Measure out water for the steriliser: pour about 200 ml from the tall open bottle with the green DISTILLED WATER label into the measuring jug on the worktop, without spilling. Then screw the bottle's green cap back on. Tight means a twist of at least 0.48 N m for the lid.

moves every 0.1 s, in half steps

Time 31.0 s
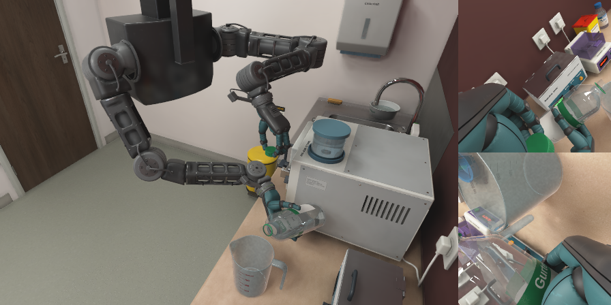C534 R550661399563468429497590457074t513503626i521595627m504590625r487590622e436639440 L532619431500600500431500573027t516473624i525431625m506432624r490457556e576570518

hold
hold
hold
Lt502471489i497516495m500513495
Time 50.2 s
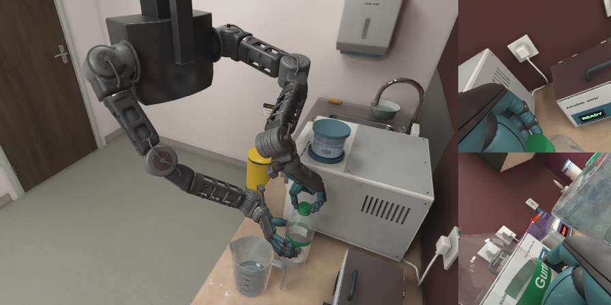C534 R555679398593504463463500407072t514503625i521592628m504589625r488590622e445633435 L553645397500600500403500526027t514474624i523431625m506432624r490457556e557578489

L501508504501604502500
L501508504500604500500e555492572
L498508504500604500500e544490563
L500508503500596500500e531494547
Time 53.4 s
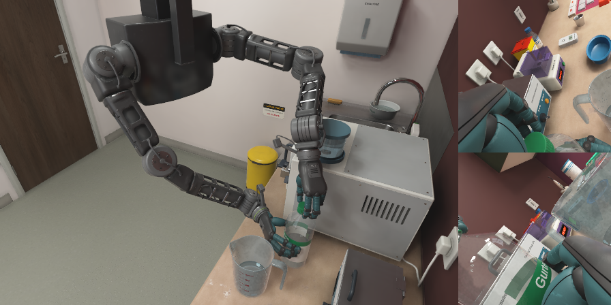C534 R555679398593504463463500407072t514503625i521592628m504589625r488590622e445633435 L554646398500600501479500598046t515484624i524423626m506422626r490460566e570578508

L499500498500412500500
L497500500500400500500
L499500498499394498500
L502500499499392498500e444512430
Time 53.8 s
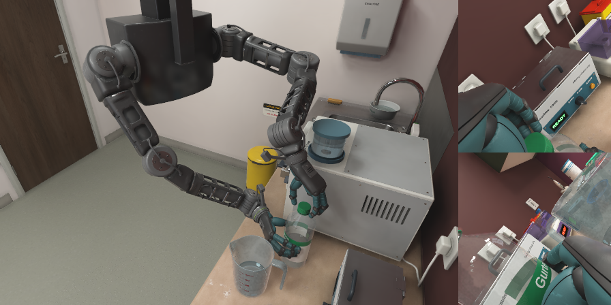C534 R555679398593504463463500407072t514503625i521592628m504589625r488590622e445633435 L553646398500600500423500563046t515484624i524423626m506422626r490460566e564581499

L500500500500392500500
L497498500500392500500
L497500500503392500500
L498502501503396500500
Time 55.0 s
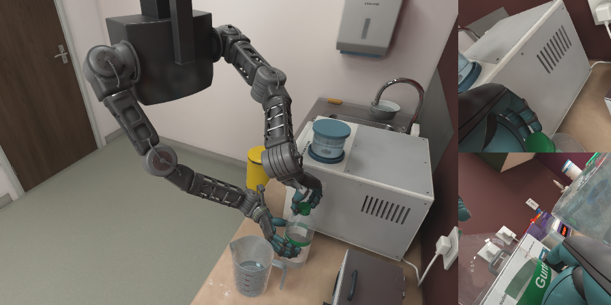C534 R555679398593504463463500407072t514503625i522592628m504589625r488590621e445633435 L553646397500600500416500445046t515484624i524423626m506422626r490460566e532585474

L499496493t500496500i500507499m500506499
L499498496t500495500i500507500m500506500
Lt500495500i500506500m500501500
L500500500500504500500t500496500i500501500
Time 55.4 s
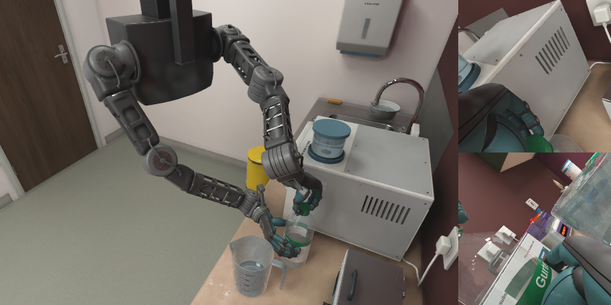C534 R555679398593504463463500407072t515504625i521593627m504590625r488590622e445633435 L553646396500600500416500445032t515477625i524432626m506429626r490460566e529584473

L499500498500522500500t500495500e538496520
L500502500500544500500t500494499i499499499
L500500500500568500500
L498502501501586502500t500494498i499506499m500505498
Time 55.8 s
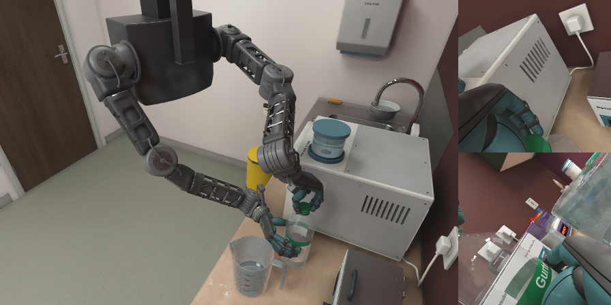C534 R555679398593504463463500407072t515504625i521592627m504589625r488590622e445633435 L553646396500600500404500471029t516473624i523430625m506427626r490460566e541584478

L498500501500594500500t500483495i499511498m500512496r500500497e591488564
L500500500500596500500t501472490i499516496m500517494
L500500500500596500500t502469488i498515495m500517494r500500497
L500500500500594503500r500500497e565484568
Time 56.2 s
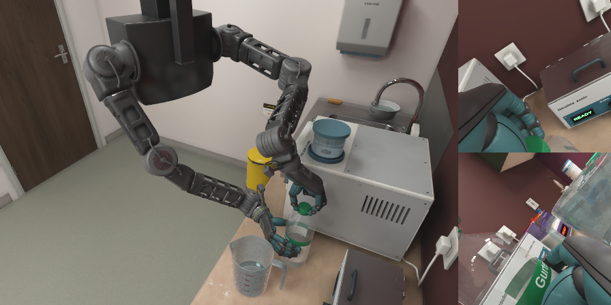C534 R555679398593504463463500407072t515504625i521592627m504590625r488590622e446633435 L553646396501600500407500538025t516472624i524435625m506430625r490460563e558582492

L500500503500588503500
L501500502500580500500r500500497
L502500499500568500500t501470488r500499497
L502500499498558501500e522492531
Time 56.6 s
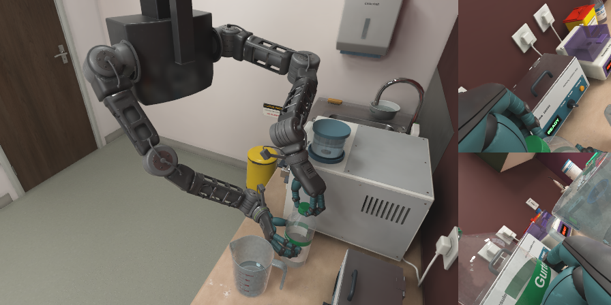C534 R555679398593504463463500407072t515504625i522593627m504590625r488590621e445633435 L553646397501600501443500582025t517472624i523435625m506430625r490459559e567580502

L502500499498554501500r500499497
L503500500498554501500
L503500500500554500500
L502500499500552500500r500499499
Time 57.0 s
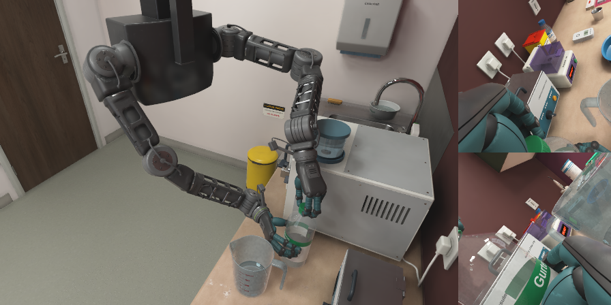C534 R555679398593504463463500407072t515504625i522593627m504590625r488590621e445633435 L553646397500600500473500596025t517472624i523435625m506430625r490458557e570579507

L502500499500552500500
Rt496531497m501487498 L502500499498550501500
L502500499498534501500t496470488r500499499
Le499498496
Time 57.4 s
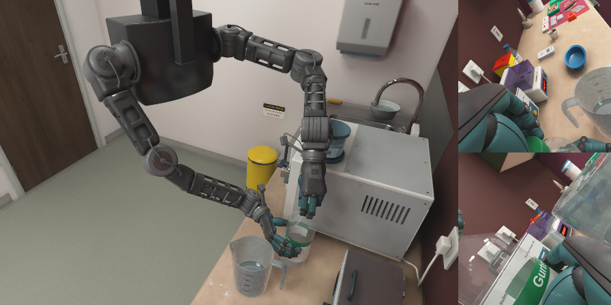C534 R555679398593504463463500407072t515504625i522593627m505590625r488590621e445633435 L553646397500600500510500600022t521470624i523436624m506431625r490457556e570580508

hold
Lt494472489
Lt497479493i499509498m500512496
L498502501t498493498i500503499m500504499
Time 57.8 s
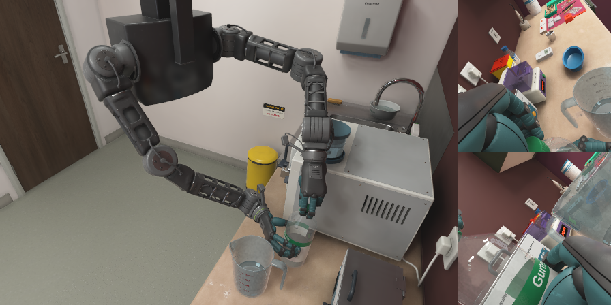C534 R555679398593504463463500407072t515504625i522593627m505590625r488590621e445633435 L553646396500600500510500599022t520470624i523436624m506431625r490457555e570579508

L498502501500500500500t500501500i500499500m500499500
L501502502500498500500t500503500i500497500m500497500
L500502500500494500500t500504500i500495500m500495500
L500502500500488500500t497512500i500488501m501490500r500502504
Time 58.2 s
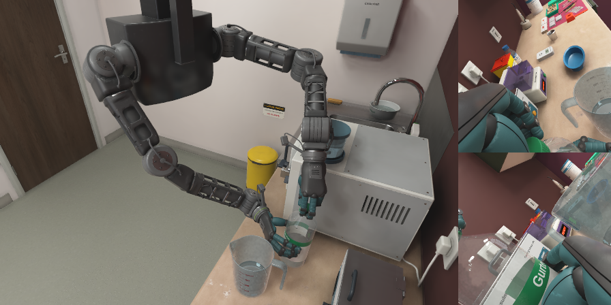C534 R555679398593504463463500407072t515504625i522593627m505589625r488590621e445633435 L553646397500600500509500600027t521474624i523434625m505429625r490457555e570579508

L500500500500476500500t494513500i500490501m501494500r500503506
L500500500502454499500t494509500m501498500r500503507e496522501
L500500500502432499500t497502500i501498500r500501506e489542496
L497502500500414500500r500500505
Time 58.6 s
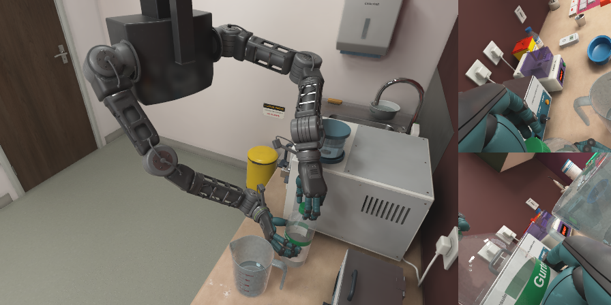C534 R555679398593504463463500407072t514504625i522592627m505589625r488590621e445633435 L553646397500600501478499598048t515486624i523423625m506422625r490460563e569583508

L500498497499404498500
L500498497499400498500
L502498499499400498500e455506436
L500500500500400500500
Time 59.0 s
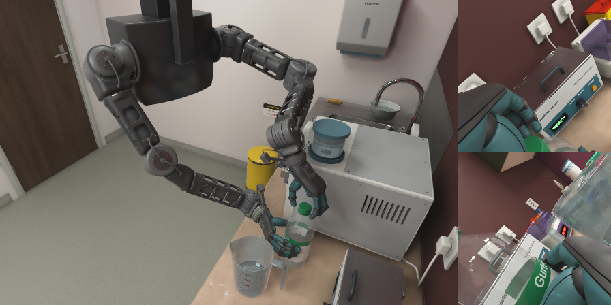C534 R555679398593504463463500407072t514504625i522592627m505590625r488590621e445633435 L553646396499600500421500561046t515484624i524423625m506423625r490460566e562587499

L502498499502398499500e433504426
L498502501502410499500e433498429
L498500501502428499500
L501500502502454499500
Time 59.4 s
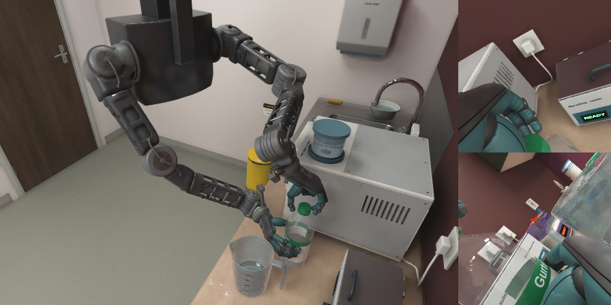C534 R555679398593504463463500407072t514504625i522592627m505590625r488590621e445633435 L553646396500600499400500503046t515484624i524423625m506423625r490460566e550587486

hold
hold
L500500503500500500500
hold
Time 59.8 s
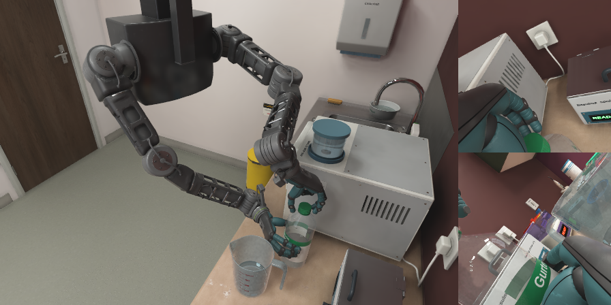C534 R555679398593504463463500407072t514504625i522592627m505590625r488590621e445633435 L553646396500600500400500494046t515484624i524423625m506423625r490460566e548587484

Lt500499500i500501500m500501500
L501500502t500495500i500505500m500505500
L501500504
Li500505500m500505500
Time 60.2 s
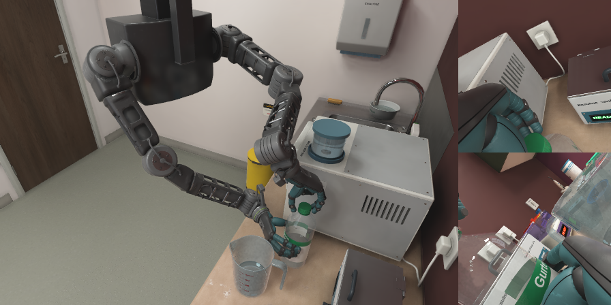C534 R555679398593504463463500407072t514504625i522593627m505590625r488590621e445633435 L553646397500600500400500494039t515481624i524427625m506426625r490460566e548587484

Lt500497500i500505500m500505500
Lt500497500i500505500m500505500
Lt499497500i500505500m499500500
L500500500500514500500t499497501i500505500m500498500
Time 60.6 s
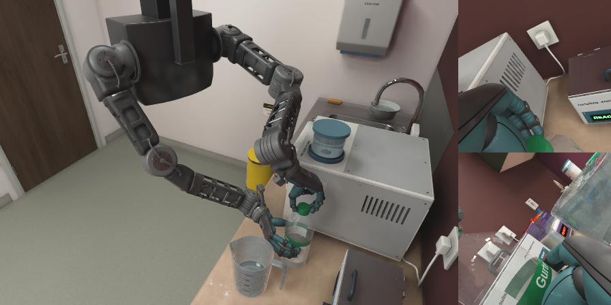C534 R555679398593504463463500407072t514504625i522593627m505590625r488590622e445633435 L553646397500600500400500494032t515478624i524432626m506430626r490460566e548587484

L498500501500536500500t500496501i499500500
L500500503500550500500t500499500
L500502503501554502500t500491497i499506498m500506498r500500499e543490537
Rt498531498i499491501m500487499r500495500 L500502500500554500500t500486496i499511497m500509497r500500497
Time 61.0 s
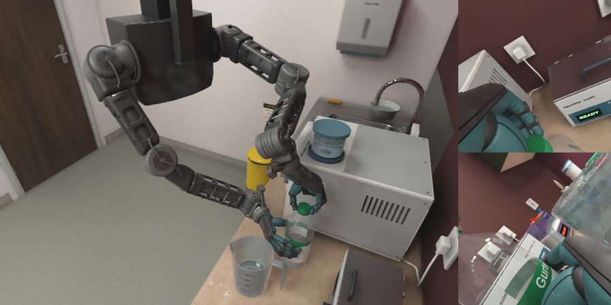C534 R555679398593504463463500407072t514504625i522593627m505590625r488590622e445633435 L553646397500600500402500520032t515476625i523431626m506428626r490460566e555586490

L501500502500552500500
L500500503500552500500t499484496i499511497m500508498r500500497
L500500503500554500500t498481495i499512497m500508498r500500497
L498500501500546500500t496478493i498513496m500509497
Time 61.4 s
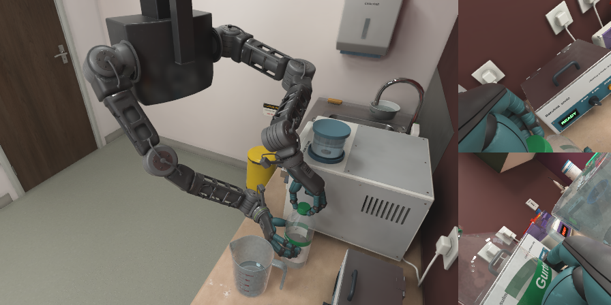C534 R555679398593504463463500407072t514504625i521593627m505590625r488591622e446633435 L553646397500600500416500554026t520474624i524434625m506432625r490460562e562585498

L500500500500532500500t495475492i498514496m500510497r500500497e517490520
R500498500500500500500 L500500500500498500500t493473490i498516495m500512496r500499497
L501500502t492473490
Lr500499498
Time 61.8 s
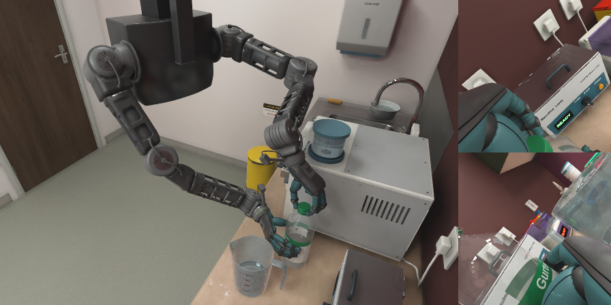C534 R555679398592504462462500408072t513504625i521593627m504590625r488591622e446633436 L553646397501600500423500563025t521473624i524434625m506432625r490459558e563585499

Lt492473490r500499498
Rt500531497
Lt492472489m500513495r500499499
L500502500500510500500
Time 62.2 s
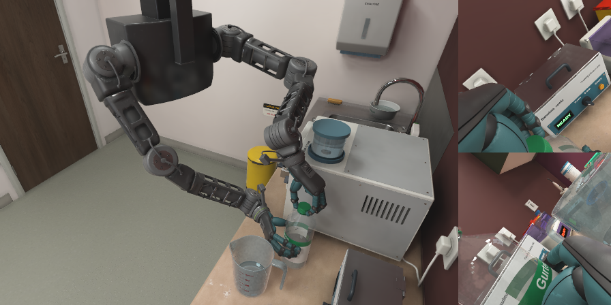C534 R555679398592504462462500408072t513504625i521592627m504590625r488591621e446633436 L553646397501600500422500563025t520473624i524434625m505432625r490458556e563584499

L500502500500518500500
L500500503500524500500t491472489m501513495
L500500503500526500500
Rt501531498 L500502500500526500500
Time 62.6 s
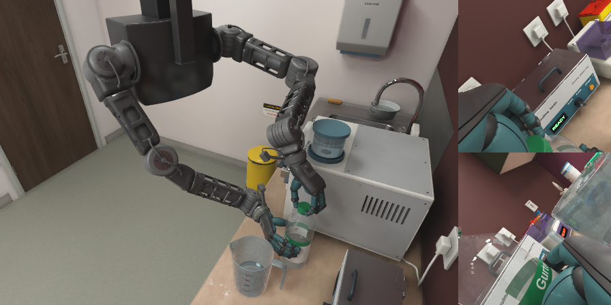C534 R555679398592504462462500408072t513504625i521592627m504590625r488591621e446633436 L553646397501600500430501572025t520473624i524434625m505432625r490457556e565584502

L500502500500522500500t489472489
L501502502500516500500i498510497m501516494
R497502500t503531498i499492501m500487499 L501502502500512500500
L503502503500508500500
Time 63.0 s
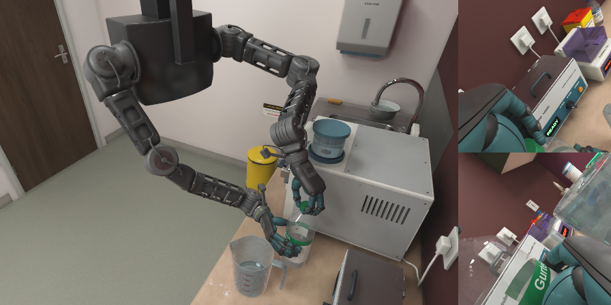C534 R556678398592504462462499407073t512503625i521592628m505590625r488591621e446633436 L553646397501600500441501581016t513469623i523445623m507430625r490457556e566584504

Rt505532498i499493501m499487499 L504502502500506500500t498474490m498522492
L503502503500506500500
L504502502501506502500
L504502505501508502500i500501500m499525489
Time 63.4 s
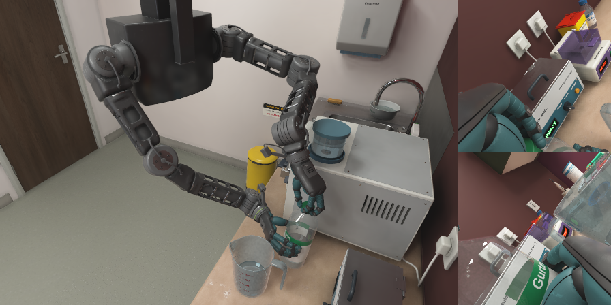C534 R556678398593504462462499407073t512503625i522592628m504590625r488591621e446633435 L553646397501600499445501583014t513466623i522447622m506428626r490457556e567584505

L503502503500512500500
Rt506532498r499494500 L503502503502516499500
L503502503502518499500
L503502503500518500500
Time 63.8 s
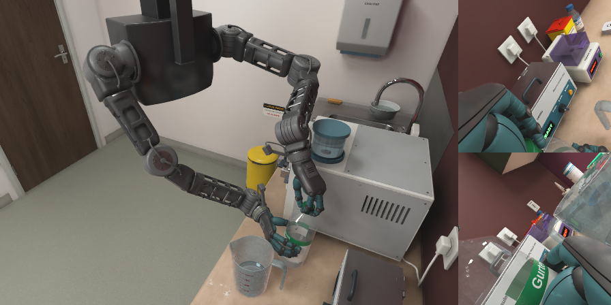C534 R555678398593504462462498407073t513503625i522592628m504590625r488591621e446633435 L553646397501600500454501589013t514466623i523447622m505428626r490457556e568584506

L504502505501516502500
L503502503501516502500
L504502502500518500500t495478490i500500501m500526488
L503502503500518500500
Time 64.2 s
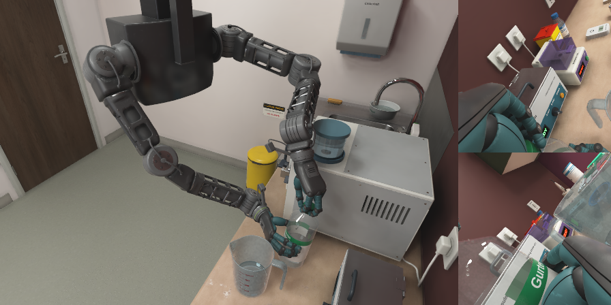C534 R555678398593504462462498407073t513503625i522592628m504590625r488591621e446633436 L553646397500600500463501593010t514464622i523447622m505430626r490457556e569584508

L505502503500516500500t497481492i498508497m500523490
Rt507533498 L504502502500516500500
L504502502500516500500
L505502503502516499500t506480491i500506498m499514495
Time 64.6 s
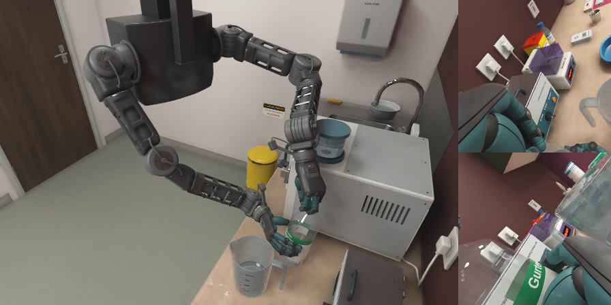C534 R556678399593504463463498407073t512502625i522592628m505589625r488591621e446633436 L552646397500600499477501597000t510455619i521451621m506444621r490457556e570584509

L505500503502516499500m499508498
L505500503500512500500i499507498m499509498
Rt509534498i498493501 Lt506485493i498508497m499511496
Lt505485493i498509497m499512496
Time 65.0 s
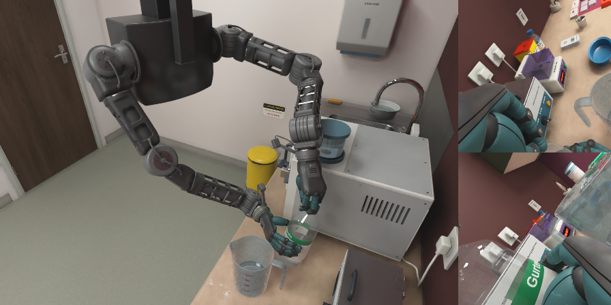C534 R556678398593504463463498407073t513502625i522592628m505589625r488591621e446633435 L553646397501600499485501599000t513452619i522451622m506444623r490457556e570584510

Lt506484493i498509496m499512495
Li497509496m499513495
Lt506484492
R500498500500500500500 L500500500500500500500t506484492i497509496m500514494
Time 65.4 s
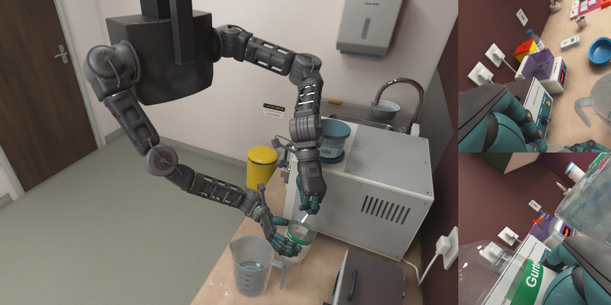C534 R556678398593504463463498407074t513502625i521592628m505589625r488591621e446633435 L553646397501600499485502599000t512451619i521453623m505444624r490457556e570584510

Lt506484491i499509496m500513494
Lt506484491
hold
Li498507497
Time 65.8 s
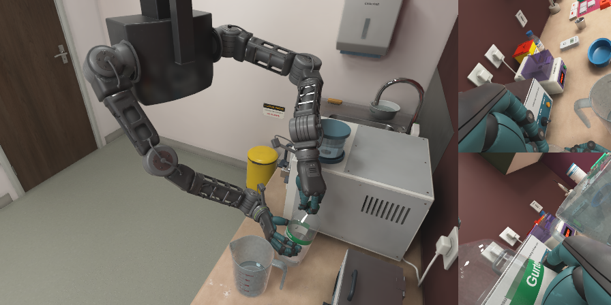C534 R556678399593505463463496407073t514503625i520593628m504589625r487590621e446633435 L552645397501600498486502599000t513450619i523456622m505444624r490457556e570584510

L502496499t503492495i499502500m500509496r500499498
L498482491t501510505i502492504m501501502r500502510
L495468488500496500500t501525505i502478504m500487502r500502507
L498458491500490500500t501534505i502465504m501474501
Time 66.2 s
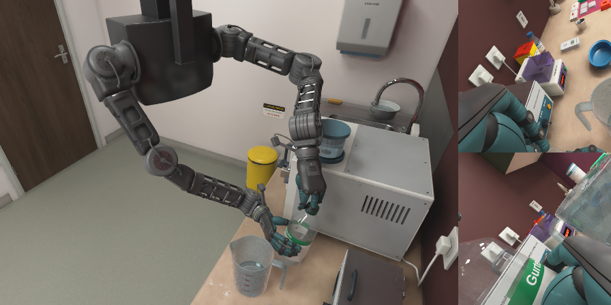C534 R555679399593505463463497407073t516503626i520593627m504589625r487590621e446633435 L552642396501600498485502599000t513457622i525448625m505442626r490459562e570583508

Rt504533497 L502468499500480500500t501532502i501473502m501475500r500500504
L504482502500470500500t500519500i500483499m501482498
Rt500531497 L503494503500466500500i498493499m501495499
Rt499531497i502489501 L503498503500464500500
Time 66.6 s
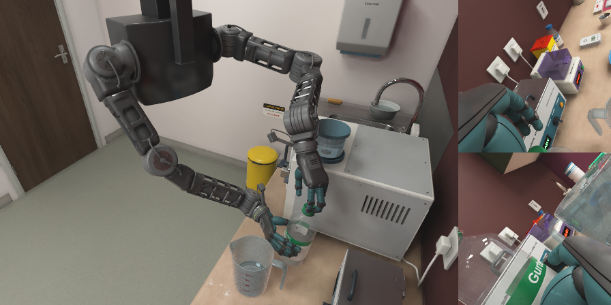C534 R555678398593504463463498407073t518504626i519595627m503590625r487590621e445633435 L552638396501600499467502594055t514488624i526420626m506416625r490459566e569581507

L503500503500462500500i499499499m500502500e492496485
Rt499531497r501495500 L504500502500462500500t501499501i499501499m500502500
L504498502500464500500
L503500503501464502500
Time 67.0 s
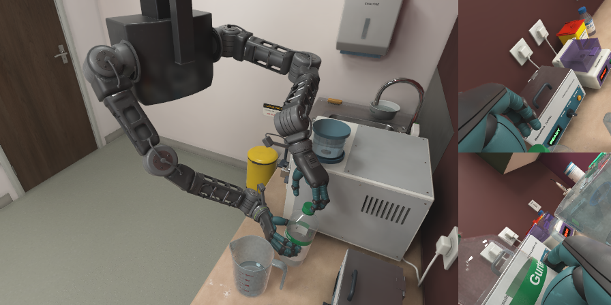C534 R556678399593504463463498407072t516504626i519592627m503590625r487590621e446633435 L553638396501600499446501584055t514488624i524419625m506418625r490459566e568581504

L503500503501462502500
Rt500531497i502492501 L503500503500462500500
L504498502502462499500
L504498502502464499500e483496475
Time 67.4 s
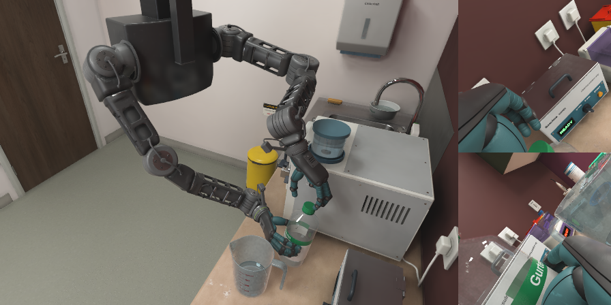C534 R556678399593504463463498407072t514504626i520592627m503590625r487590621e446633435 L553638397500600499423501564053t515488624i524419625m506419625r490459566e565582500

L504498502500464500500
L503498503500464500500
L503500503501462502500
L501500502501462502500
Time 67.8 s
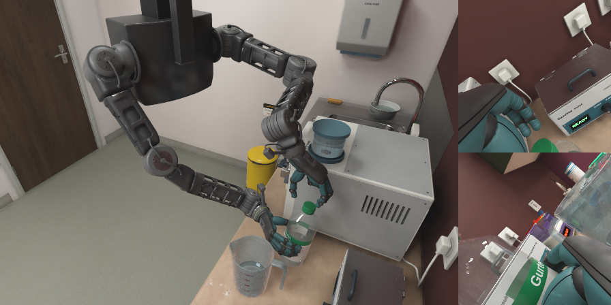C534 R555678399593504463463498407072t514504625i521592627m503590625r487591621e446633435 L554637398500600500409500542053t515488624i524419625m506419625r490459566e561582495

L503498503500464500500
L503498503502466499500
L504498502502468499500e479494476
L503500500500476500500
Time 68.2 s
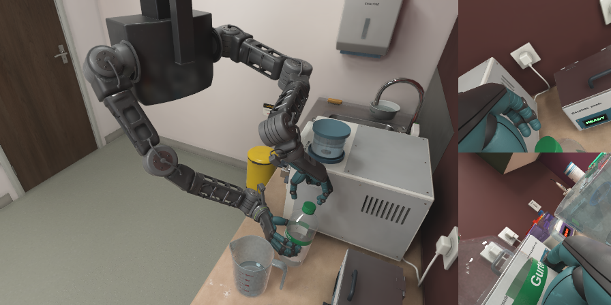C534 R555678399593504463463498407072t514504625i521592627m503590625r487591621e446633435 L554637398500600500402500518053t515488624i524419625m506419625r490459566e557583490

L503498500500484500500
hold
hold
hold
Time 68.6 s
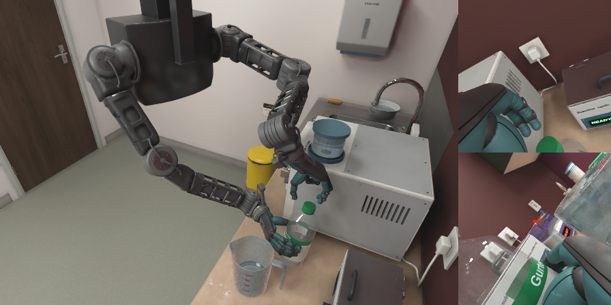C534 R555678399593504463463498407072t514504625i521592627m503590625r487591621e446633435 L555637398500600500401499511053t515488624i524419625m506419625r490459566e555582489

hold
hold
R500500500t500531497
R500504500
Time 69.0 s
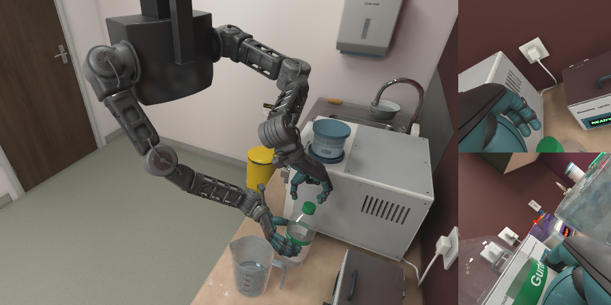C534 R555678399593504463463498407072t513504625i521592627m503590625r487591621e446633435 L555637398500600500401500511053t515488624i524419625m506419625r490459566e555582489

Re509494498
R500506500
R502508499
R500508500
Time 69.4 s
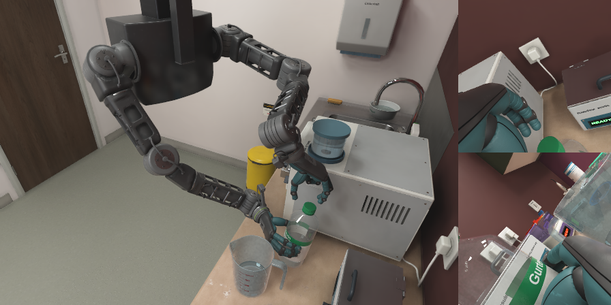C534 R556679398593504463463497407072t515504625i521592627m504590625r487591621e447632435 L555637398500600500401500511053t515488624i524419625m506419625r490459566e555582489

R498508501
R498510501t497530497m500486498
hold
hold
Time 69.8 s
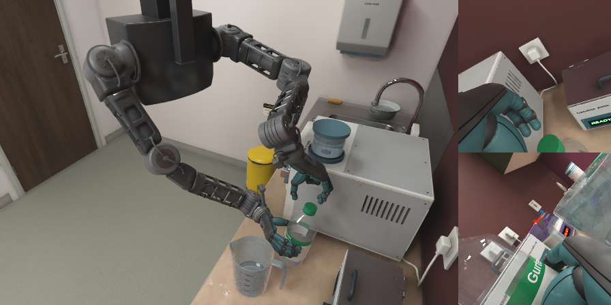C534 R556679399593504463463497407072t517504626i522592627m504590625r488591621e447632436 L555637398500600500401500511053t515488624i524419625m506419625r490459566e555582489

Rt495530497
hold
hold
R496508501t494530497r501494500
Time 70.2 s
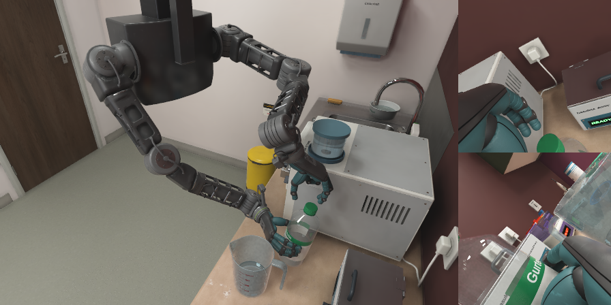C534 R556679399593504463463497407072t517504626i522592627m504590625r488590621e447632436 L555637398500600500401500511053t515488624i524419625m506419625r490459566e555582489

R493510501
R491510502
R491510502t493530497
R490512504
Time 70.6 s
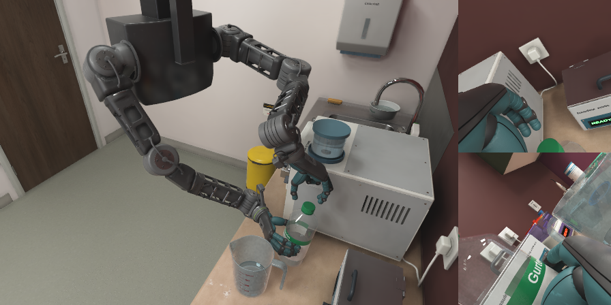C534 R555679399593504463463497407072t517504626i522592627m505590625r489590621e446633435 L555637398500600500401500511053t515488624i524419625m506419625r490459566e555582489

hold
R494512502
Rt491530497
hold
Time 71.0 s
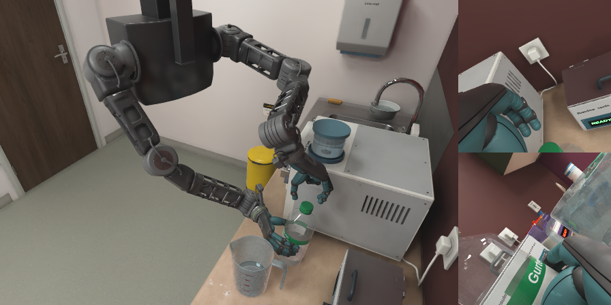C534 R554679399593503463463497407072t517504626i522592627m505590625r489590621e445633435 L555637398500600500401500511053t515488624i524419625m506419625r490459566e555582489

hold
L501522502
L503542500
L503548500t500492500i500504500m500504500r500500499
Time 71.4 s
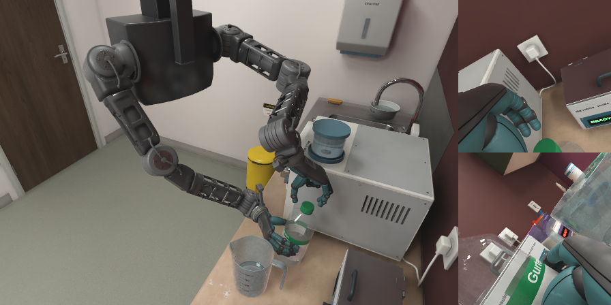C534 R554679399593503463463497407072t516504626i522592627m505590625r489590621e445633435 L555641398500600500401500511053t515488624i524419625m506419625r490459566e555584489

L500540500t500497500i500503500m500503500r500501500
L500524500t501489499i500506500m500506499r500500499
Lt500501500i500501500m500501500r500500501
L498500501
